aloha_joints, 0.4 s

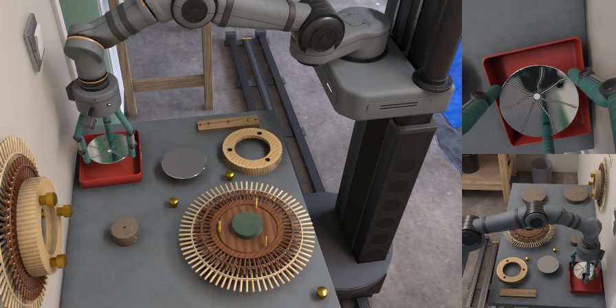R joints -26 23 65 52 -21 74 40, 701 91 55, 0 0 -100, 85 53 0, 108. Torso joints 780. Camera 544 1011 886, -12 -71 -69, -99 16 0
[-0.454, 0.408, 1.138, 0.906, -0.362, 1.290, 0.701, 0.85, 0.780]

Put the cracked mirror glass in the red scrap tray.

[-0.454, 0.404, 1.158, 0.892, -0.360, 1.280, 0.718, 0.80, 0.780]
